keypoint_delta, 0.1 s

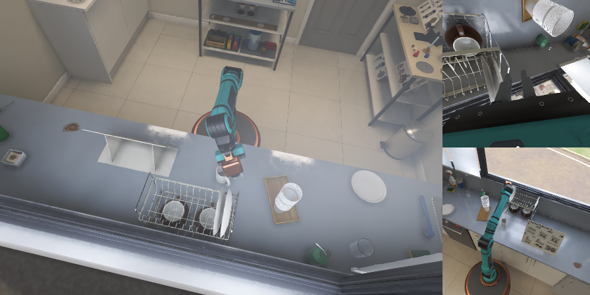R 125 939 437, 38 76 -52, 92 -32 21, 20. Base. Camera 1329, 5 86 51, 100 -6 0

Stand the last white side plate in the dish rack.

R579535529493492488493504500 B500500500
